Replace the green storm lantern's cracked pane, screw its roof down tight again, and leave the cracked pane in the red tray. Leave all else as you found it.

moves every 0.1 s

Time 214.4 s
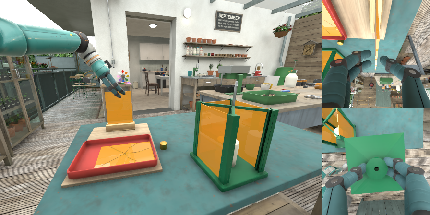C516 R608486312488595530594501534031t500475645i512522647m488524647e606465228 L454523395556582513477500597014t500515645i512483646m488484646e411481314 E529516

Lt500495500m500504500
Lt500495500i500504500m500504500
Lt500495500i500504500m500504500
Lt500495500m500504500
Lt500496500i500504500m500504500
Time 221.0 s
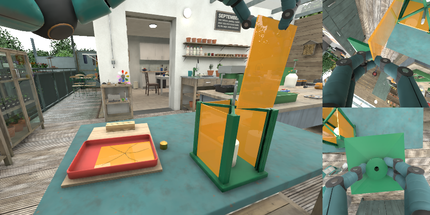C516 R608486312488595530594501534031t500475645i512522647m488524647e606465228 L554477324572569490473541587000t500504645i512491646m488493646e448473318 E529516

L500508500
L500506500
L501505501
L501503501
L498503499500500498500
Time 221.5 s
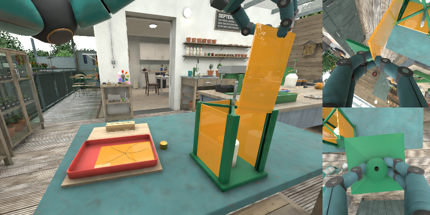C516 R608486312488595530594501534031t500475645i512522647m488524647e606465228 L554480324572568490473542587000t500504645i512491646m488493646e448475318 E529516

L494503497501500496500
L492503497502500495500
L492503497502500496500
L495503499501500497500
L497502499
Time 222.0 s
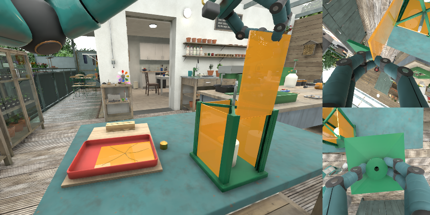C516 R608486312488595530594501534031t500475645i512522647m488524647e606465228 L551482323577563491476541588000t500504645i512491646m488493646e442480318 E529516

hold
hold
L500501500
hold
L500500500
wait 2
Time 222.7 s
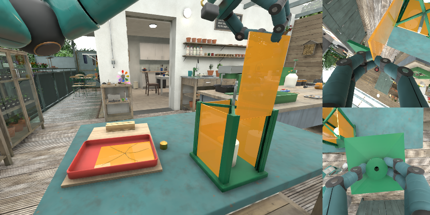C516 R608486312488595530594501534031t500475645i512522647m488524647e606465228 L551482323577563491476541588000t500504645i512491646m488493646e441480318 E529516

hold
L500499500
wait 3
L500509499500500499500
L499520499
L499530500
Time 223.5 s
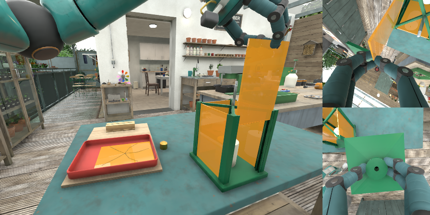C516 R608486312488595530594501534031t500475645i512522647m488524647e606465228 L551485322577563491476541588000t500504645i512491646m488493646e440483318 E529516

L500534500
L500538500
L500539500
L500540499
L499538500
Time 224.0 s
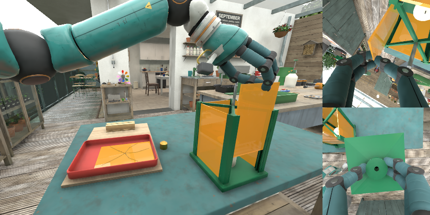C516 R608486312488595530594501534031t500475645i512522647m488524647e606465228 L551507322577563491476541588000t500504645i512491646m488493646e437495315 E529516

L499535500
L500531500
L500522499
L499513499
hold
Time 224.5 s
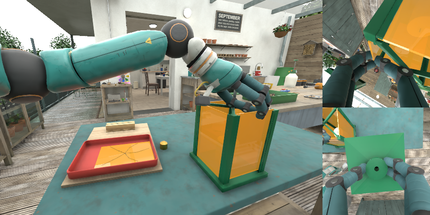C516 R608486312488595530594501534031t500475645i512522647m488524647e606465228 L551520323578562492477541588000t500504645i512491646m488493646e435502312 E529516

L499506499t500488494i500514493
hold
hold
L499503500t500491496i500511495m500509496
L499501500t500497499i500504499m500503499
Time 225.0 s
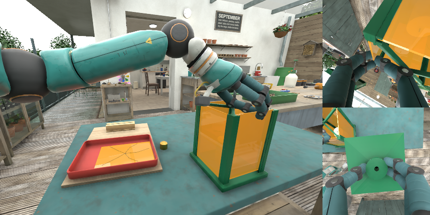C516 R608487312488595530594501534031t500475645i512522647m488524647e606465228 L551521323577563492476540589000t500504645i512491646m488493646e435501313 E529516

L499500500t500501500i500499500m500499500
R498498501 L499497500t500502500i500498500m500497500
R487498505 L500486500t500503499i500497499m500496500
R474498509501501499500 L498475501499500500500t500504499i500496499m500495500
R466497512 L488473508497497504500t500510500i500494500m500494500
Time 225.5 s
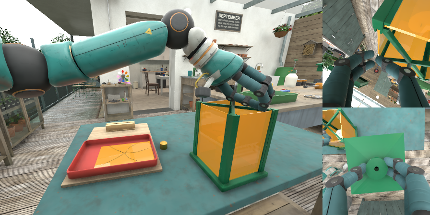C516 R602486314489595531594500533031t500475645i512522647m488524647e604465230 L550515323577563491476541588002t500508645i512488646m488489646e435498314 E529516

R463498513500501500500 L476479516494493510500i500496501
R461498514500501500500 L465490524491489516500i500499501
R460499515 L457502530489486520500m500499501
R460499515500501500500 L454509532490484521500
R459498515 L455512531491483522500
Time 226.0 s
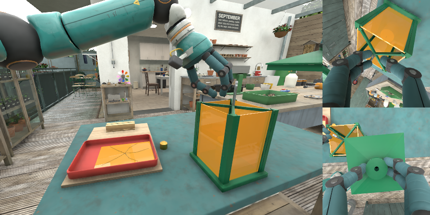C516 R581485322490595531595500531031t500475645i512522647m488524647e597464238 L530512336557582494446543572015t500516645i512485647m488485647e430486317 E529516

R459498514500501500500e479500518 L457517530492482522500
R460497514501501500500 L459525528494481522500
R460498515501501499500 L463533526496480522500
R461498515 L468538523497480521500
R463500514500501500500 L471542520499481520500
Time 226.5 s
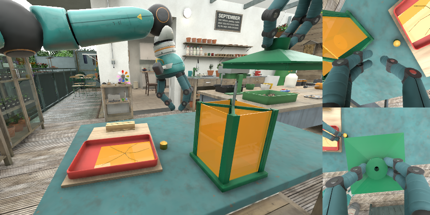C516 R559484330492595532595498530031t500475645i512522647m488524647e584462248 L508527351520598498411520541014t500517645i512485647m488485647e431481318 E529516

R466502512 L474545518500483518500
R471506510501501500500 L483543512501488513500
R477509508 L491539507501493507500
R487507505 L496523503501497503500
L499507500
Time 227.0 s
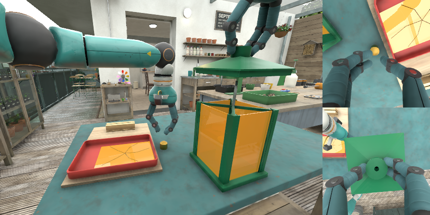C516 R545488335493594532596498528031t500475645i512522647m488524647e575462253 L499548357500600500402500522014t500517645i512485647m488485647e437487317 E529516

hold
Rt500525490i500480493
hold
hold
R499505497499500500500 L501506501t500509500i500491500m500491500
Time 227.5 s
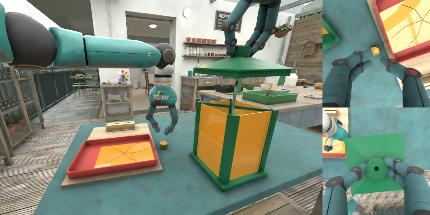C516 R545488335493594532596498528031t500474645i512521647m488524647e575462253 L499548357500600500402500522015t500517645i512484647m488485647e436487317 E529516

R499510494498500500500 L501513502t500512500i500488500m500488500
R499514495498499499500 L501515502
R500514498 L502514501
R500514499499500500500 L501513501
R500513499 L501512501
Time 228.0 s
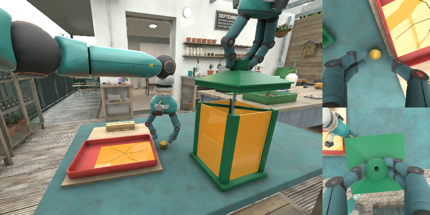C516 R544496333493595529596498529031t500474645i512521647m488524647e577467252 L499556358500600500402500522038t500528645i512473647m488473647e438491316 E529516

R500511500 L501512500
R500511500e501511499 L500512499
R500513500 L500512500
R500516500 L500511500
R500516500 L499506500
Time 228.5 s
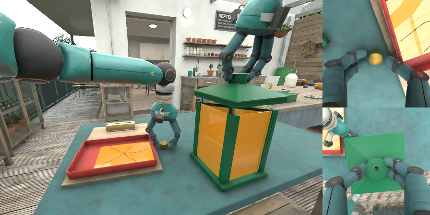C516 R544503333493595530596498529031t500474645i512521647m488523647e578472252 L499561358500600501402499522038t500528645i512473647m488473647e440493315 E529516

R500515500 Lt500500501
R500513500
R500509500
R500507500
R500507500
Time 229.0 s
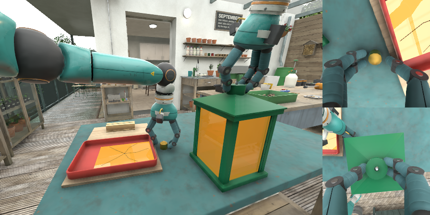C516 R544509333493595530596498529031t500474645i512521647m488524647e579476252 L499561358499600501402499522037t500527645i512473647m488473647e440493316 E529516

Lt500502502
hold
R500501501
hold
Rt500519493i500485494m500483494 Lt500496500i500504500m500505499
Rt500507498i500495498m500494498 Lt500494500i500510500m500506500
Rt500499500i500501500m500501500 L500505500499501499500i500505500
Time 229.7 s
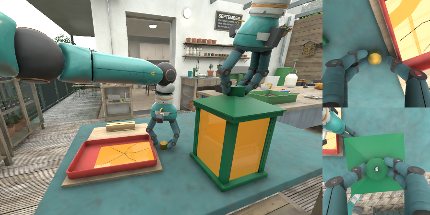C516 R544510334493595530596498529032t500474645i512522646m488524647e579477252 L499561358499600501402498522032t500526646i512477647m488476647e440493316 E529516

Rt500498500i500502500m500502500 Lt500494500i500505500m500505500
R500498501t500497500i500503500m500503500 Lt500494500i500504500m500505500
R501487501t500496500i500504500m500504500 L502506499m500504500
R502477498502500501500t500488500i500514500m500512500 Lt500498500i500501500m500501500
R506487486507499502500t500481500i500520500m500518500 Lt500489497i500507498m500507498
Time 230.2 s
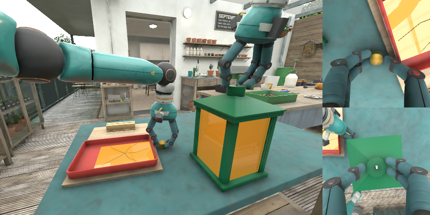C516 R544505333493595531596498529045t500467645i512529647m488531647e580474251 L499561358498600500403498523025t500524646i512482647m488482647e440493316 E529516

R512504473511499504500t500476500i500525500m500524500 Lt500478492i500514495m500514495
R516520465514498506500t500476500i500527499m500526499e546543458 L502497499t500471486i500521491m500521491
R516529461517498507500t500474500i500527499m500526499 L501479500500499499500t500478490i500515494m500517493
R514539462518498507500t500474496i500527496m500526496 L502464500t500481492i500514495m500516494
R511545465518497506500t500473490i500526491m500526491 L503456498500498499500t500482493i500513495
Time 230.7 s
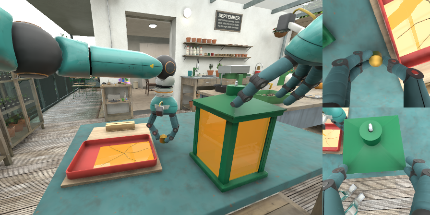C516 R552516315483581556595499531124t500428645i512570646m488570646e602496226 L500554358499600500402499522018t500519645i512485646m488484646e439490316 E529516

R509550470518497507500t500477486i500527486m500527486 L505450497500497499500t500483493m500515494
R509552476518498507500t500477482i500525485m500525485 L507447497500497500500
R505547488515498505500t500484487 L509448495499497500500t500484493i500512495m500514494
R498540503510499504500t500492493 L510448494499497500500
R495526510505499502500i500502498 L515450492500497500500
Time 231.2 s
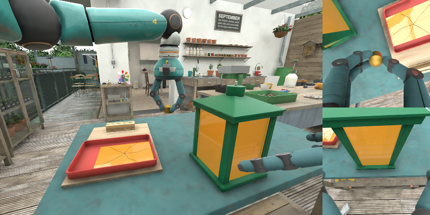C516 R555541307473559576594500534126t500398626i512602629m488601629e604519197 L504525356501600500401501517018t500519645i512485646m488484646e440476318 E529516

R498511506502500501500 L522453489500497500500
R500503501 L530458485499497500500t500482493i500513495m500515494
L535465481499496500500e532475495
L539471478500496500500e534472492
Re498502500 L542476477500497500500e536475489
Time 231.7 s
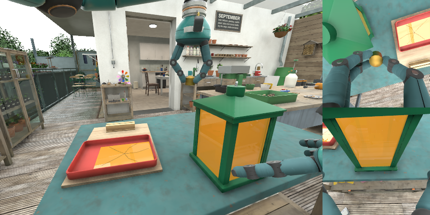C516 R554544309473558577594500534126t500398625i512602629m488602629e603521197 L521503347501600500401501510018t500519645i512485646m488484646e455463316 E529516

L544481476500497500500
L545483476500497500500
L538490479500498500500
L526506485500498500500
L514512493
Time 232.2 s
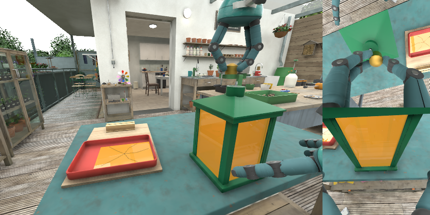C516 R554544309473558577594500534126t500398625i512602629m488602629e602522197 L542497335500600499400500505018t500519645i512485646m488484646e475457308 E529516

L505507498
hold
hold
hold
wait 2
L500500501
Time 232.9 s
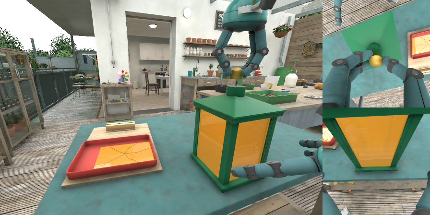C516 R554544309473558577594500534126t500398625i512602629m488602629e603522197 L543499334501600499400501505018t500519645i512485646m488484646e476458308 E529516

hold
hold
L501501500
L502502499
L503503498
L503504498
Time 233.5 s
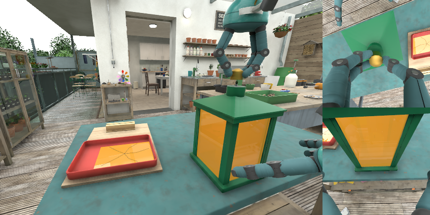C516 R554544309473558577594500534126t500398625i512602629m488602629e603522197 L544500334501600499400501505018t500519645i512485646m488484646e476458308 E529516

L501505499
L500505500
L500506500
L500508500
L500509501
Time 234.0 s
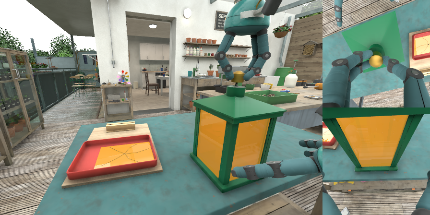C516 R554544309473558577594500534126t500398625i512602629m488602629e603522197 L545501334501600499400501505017t500519645i512485646m488484646e476459308 E529516

L499509501
L499509501t500481492i500513495m500516494
Lt500480492i500514495
Lt500479491m500517494
L499507502i500514494m500517493
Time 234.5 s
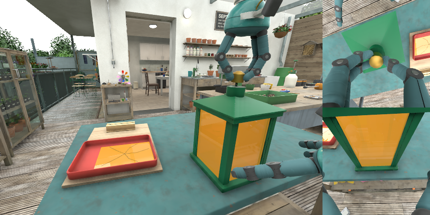C516 R554544309472558577594500534126t500398625i512602629m488602629e603522197 L545502334501600500400501505017t500519645i512486645m488484645e476459308 E529516

L499503502
L499499501
L499494501
L499491501t500478490i500514494m500518493
L500492500t500483493i500510496m500514495
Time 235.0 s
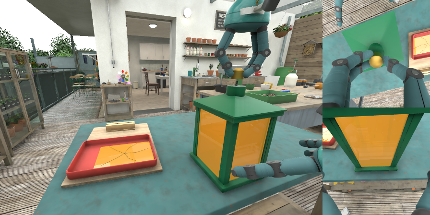C516 R554543309473558577594500534126t500398625i512602629m488602629e603522197 L544499334501600499400501505017t500519645i512486645m488484645e477457307 E529516

Lt500485494i500509497m500513496
hold
hold
L499504501
L499506501t500486495m500513495
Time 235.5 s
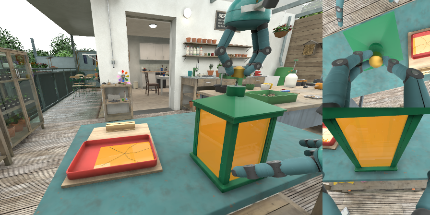C516 R554543309473558577594500534126t500398625i512602629m488602629e603522197 L544499334501600499400501505018t500519645i512485645m488484646e477457307 E529516

L500507501
L500506500
L500506500t500487495i500508497m500512495
L500506500
L500509500t500485494i500510496m500513495
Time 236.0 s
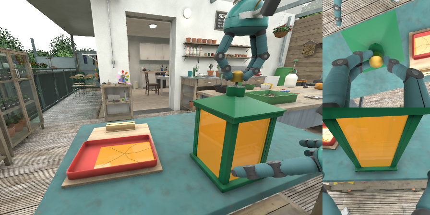C516 R554544309473558577594500534126t500398625i512602629m488602629e603522197 L544501334501600499400501505018t500520645i512486645m488484646e476459308 E529516

L499510501t500482493i500512496m500516494
L499505501t500478490i500515494m500519492
hold
hold
hold
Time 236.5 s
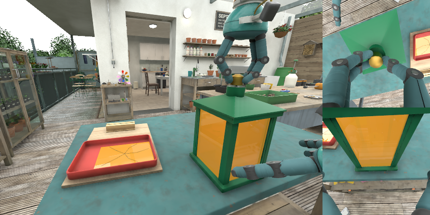C516 R554544309473558577594500534126t500398625i512602629m488602629e602522197 L544503334501600499400501505017t500519645i512486645m488484645e476460308 E529516

L499503501500507500500
L499503501500516500500
L499503501500533501500
L499503501500548501500
L500503501500555501500
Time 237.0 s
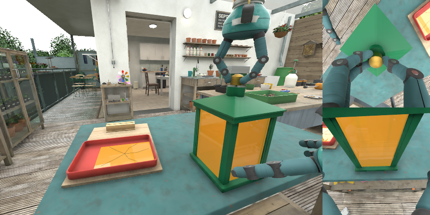C516 R554544309473558577594500534126t500398625i512602629m488602629e602522197 L544503334501600499419502559017t500519645i512486645m488484645e476460308 E529516

L500503501500557501500
L500503501500557501500
L501503501500557500500
L501503501500557500500
L501503501501557500500
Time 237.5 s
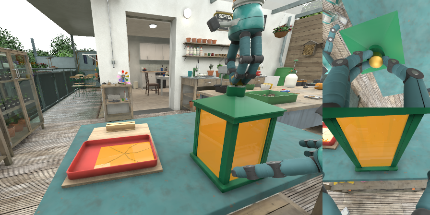C516 R554544309473558577594500534126t500398625i512602629m488602629e603522197 L544503335501600499512501599017t500519645i512486645m488484645e476459308 E529516

L502503500501557501500
L502503500501557501500
L502503499500557500500
L502503499500557500500
L502503499500558500500
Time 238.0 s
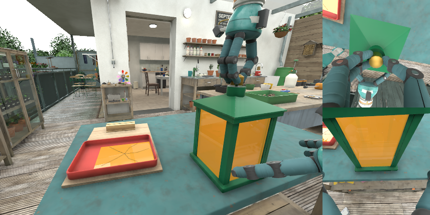C516 R554544309473558577594500534126t500398625i512602629m488602629e603522197 L545503335501600499593499537017t500519645i512486645m488484645e477459308 E529516

L502503498500558500500
L501503498500557500500
L501503498500557500500
L501503497500557500500
L500503497500557500500
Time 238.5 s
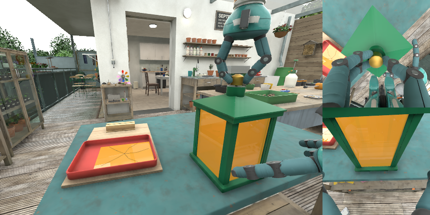C516 R554544309473558577594500534126t500398625i512602629m488602629e603522197 L545503335501600500577499437017t500519645i512486645m488484645e476458308 E529516

L500503497500558501500
L499502497500557501500
L499502498499557500500
L499502498499557500500
L498501498500558501500
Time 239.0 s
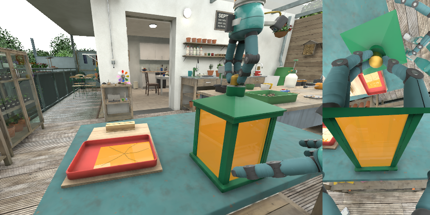C516 R554544309473558577594500534126t500398625i512602629m488602629e602522197 L545503334501600500482500402017t500519644i512486645m488484645e476458308 E529516

L498501499500558501500e499504501
L498501499499557501500
L498500500499553501500
L498500500500534501500
hold
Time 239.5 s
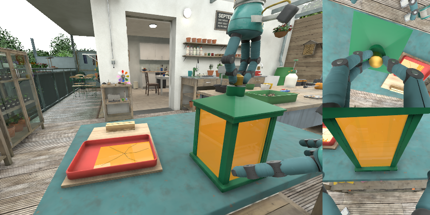C516 R554543309473558577594500534126t500398625i512602629m488602629e602522197 L545503334501600500415501447017t500519644i512486645m488484645e476459308 E529516

L498500500500502500500
hold
hold
R495504511499500500500t500504504i500495503m500495503 Lt500483493i500512496m500515494
R490508522t500512510i500487508m500487508 L498501500499499501500t500494498i500504499m500505498
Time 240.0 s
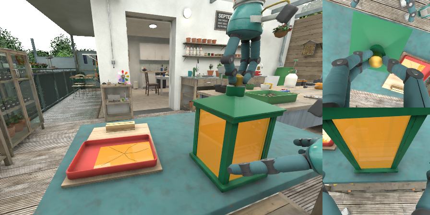C516 R553544312472558577594500534126t500400628i512599631m488599631e602522199 L544503334501600500415501448017t500519645i512485645m488483645e475459308 E529516

R488508526499500500500t500512510i500487508m500487508 L499501500499494501500t500501500i500499500m500499500
R491506522t500512510i500488508m500488508 L499501500500486500500t500502500i500498500m500498500
R495503513t500511508i500488508m500489507 L499501500500469500500t500503500i500497500m500498500
Rt500512508i500488508m500487508 L499500500500452500500t500503500m500499500
Rt500513507i500488507m500488507 L500500499500445500500t500501500m500499500
